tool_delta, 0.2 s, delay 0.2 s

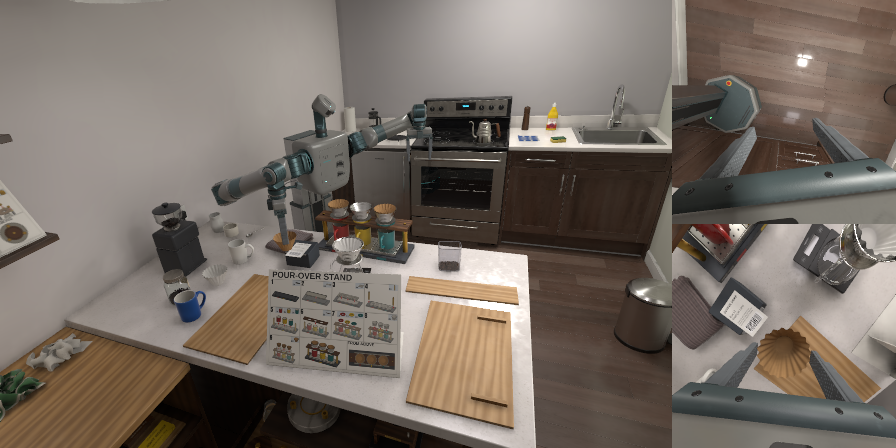R -273 703 1348, 0 100 -1, 17 -1 -99, 96. L 404 675 2091, 0 100 0, 100 0 -8, 104. Base. Camera 923, -4 45 89, 100 10 0

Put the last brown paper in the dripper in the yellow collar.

R605453457501501500498 L500500500500500500500 B500500500
